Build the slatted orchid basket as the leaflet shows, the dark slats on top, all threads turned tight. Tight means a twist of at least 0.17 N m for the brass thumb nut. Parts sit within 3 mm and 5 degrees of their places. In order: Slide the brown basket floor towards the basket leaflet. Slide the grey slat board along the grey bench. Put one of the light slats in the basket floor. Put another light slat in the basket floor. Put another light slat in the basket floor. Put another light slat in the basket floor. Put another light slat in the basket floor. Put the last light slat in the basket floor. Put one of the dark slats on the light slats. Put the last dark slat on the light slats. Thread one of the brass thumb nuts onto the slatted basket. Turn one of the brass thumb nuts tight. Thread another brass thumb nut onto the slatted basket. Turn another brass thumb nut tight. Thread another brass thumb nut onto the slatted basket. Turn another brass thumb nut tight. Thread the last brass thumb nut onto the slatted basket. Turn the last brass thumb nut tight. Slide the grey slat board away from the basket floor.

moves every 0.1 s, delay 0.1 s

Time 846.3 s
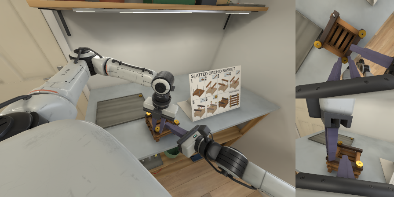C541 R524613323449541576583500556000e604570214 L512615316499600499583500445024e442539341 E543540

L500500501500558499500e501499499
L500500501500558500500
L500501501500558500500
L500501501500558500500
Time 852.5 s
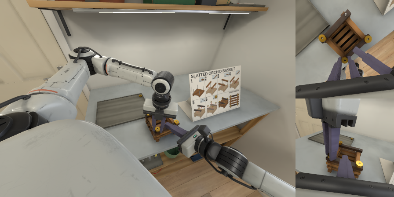C541 R524613323449541576583500556000e604570214 L512615316500600500594500467024e442539341 E543540

L500501501500556500500e500498500
L500501501500556500500
L500501501500556500500
L500501501500556500500
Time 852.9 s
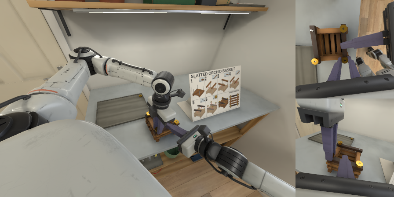C541 R524613323449541576583500556000e604570214 L512615316499600500538500408024e442539341 E543540

L500501500499556500500e500498500
L500501500499556500500
L500501501500557500500
L500501501500557500500
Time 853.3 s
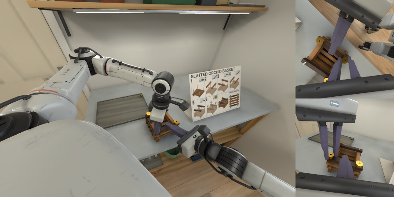C541 R524614323449541576583500556000e604570214 L512615316499600500456500410024e442540341 E543540

L500501501500556500500
L500501501499556500500e499499500
L500501501499556500500
L500501501500556500500
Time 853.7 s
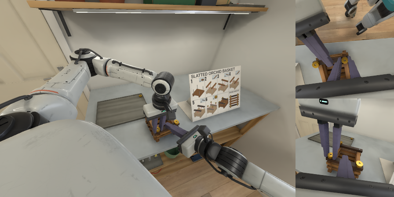C541 R524613323449541576583500556000e604570214 L512615316499600500404499474024e442540341 E543540

L500501501500554500500e501500500
L500501501500543500500
L500501501500531500500
L500501500500526500500
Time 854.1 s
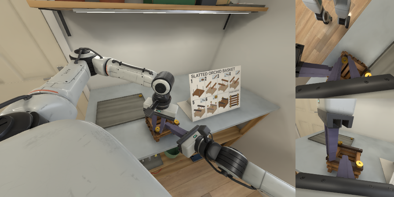C541 R524613323449541576583500556000e604570214 L512615316499600500412499547024e442540341 E543540

L500501500500525500500
L500501500500524500500e500498500
L500501500499524500500
L500501500499525500500
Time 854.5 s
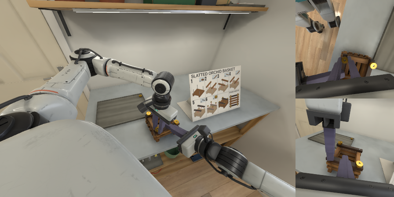C541 R524613323449541576583500556000e604570214 L512615316500600500436500577024e442540341 E543540

L500501500500525500500
L500501500500525500500
L500501500500524500500
L500501500500515500500
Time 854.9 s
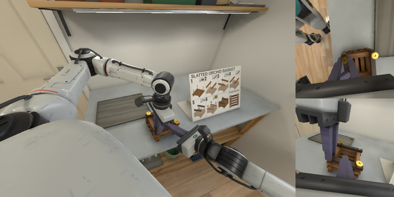C541 R524613323449541576583500556000e604570214 L512615316500600500468500595024e442540341 E543540

hold
hold
L500500501499501500511
hold
